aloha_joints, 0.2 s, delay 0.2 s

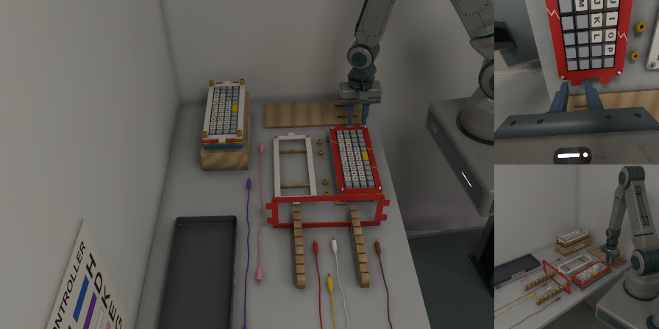R joints 34 31 0 136 -1 13 64, 341 -195 54, 0 0 -100, 99 -14 0, 28. Torso joints 552. Base. Camera 739 930 980, -4 -73 -68, -99 12 -7
[0.600, 0.535, -0.004, 2.380, -0.011, 0.228, 1.121, 0.25, 0.552, 0.000, 0.000, 0.000]

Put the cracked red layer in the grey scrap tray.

[0.599, 0.564, -0.006, 2.378, -0.009, 0.199, 1.120, 0.25, 0.552, 0.000, 0.000, 0.000]
